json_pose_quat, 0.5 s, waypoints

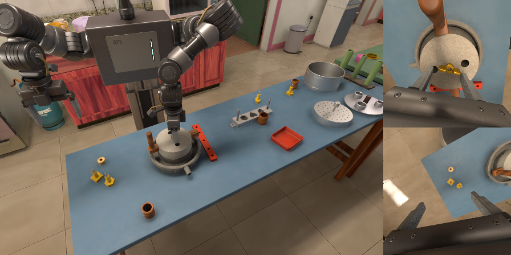R 471 -277 325, 0 0 -100, 0 100 0, 110. L 468 99 137, 0 0 -100, -97 23 0, 65. Base. Camera 1101 12 762, -71 17 -68, 26 97 -2
{"right": {"position": [0.471, -0.277, 0.325], "rotation": [0.001, 0.000, -1.000, 0.000], "gripper": 0.110}, "left": {"position": [0.468, 0.099, 0.137], "rotation": [0.000, 0.620, -0.785, 0.001], "gripper": 0.065}, "base": [0.000, 0.000, 0.000]}

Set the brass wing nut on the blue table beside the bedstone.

{"right": {"position": [0.470, -0.278, 0.324]}, "left": {"position": [0.463, 0.088, 0.133], "rotation": [0.001, 0.620, -0.784, -0.001]}, "base": [0.000, 0.000, -0.001]}
